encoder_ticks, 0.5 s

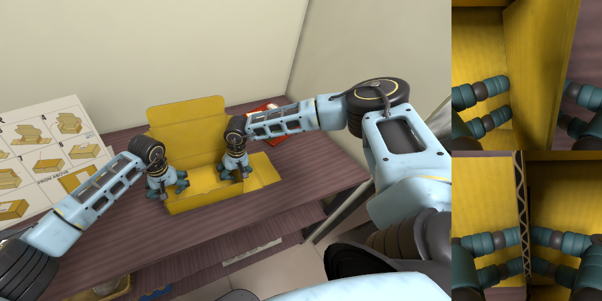R joints 94 47 -120 97 -91 62 147, 472 -229 1, 1 0 -100, 12 99 0, 0, tips 18 -6 107, 19 8 106, -19 8 107, -19 -6 106. L joints 58 8 -69 71 -123 89 139, 501 -5 5, 0 -7 -100, 12 99 -7, 30, tips 19 24 108, 19 -23 107, -19 -22 107, -19 24 109. Torso joints 675. Base. Camera 123 -33 575, 61 -29 -74, -42 -91 0
3114,2581,681,3157,1011,2754,3720,0,18,-6,107,19,8,106,-19,8,107,-19,-6,106,2709,2141,1262,2852,651,3063,3629,30,19,24,108,19,-23,107,-19,-22,107,-19,24,109,675,0,0,2048

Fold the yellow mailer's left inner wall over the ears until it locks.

3104,2576,676,3148,1006,2744,3720,0,19,-3,106,19,3,106,-19,3,106,-19,-3,105,2703,2133,1256,2830,646,3047,3620,29,19,23,107,19,-22,107,-19,-22,107,-19,23,109,675,0,0,2048
